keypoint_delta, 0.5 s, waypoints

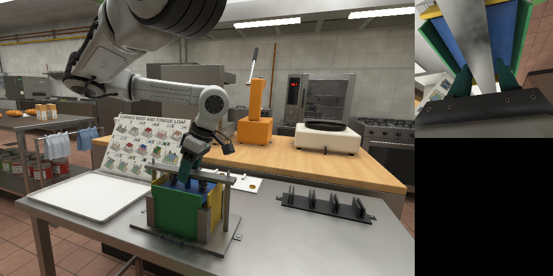R -52 240 578, -31 94 13, -38 0 -92, 48. Base. Camera 400, 1 22 98, 100 -3 0

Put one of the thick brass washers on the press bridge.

R512456514501503488507502509 B500500500
